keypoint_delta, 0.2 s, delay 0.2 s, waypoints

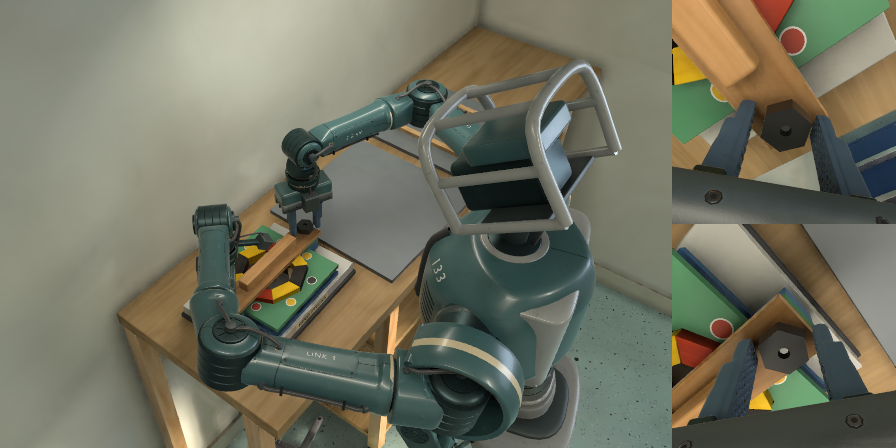R -64 1027 1046, 0 100 -1, 90 0 44, 44. L -207 1029 842, 0 100 0, 13 0 -99, 44. Base. Camera 1139, 0 70 71, 100 0 0

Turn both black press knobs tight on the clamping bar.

R500500500548499464451500534 L499500500549499534452501465 B500500500
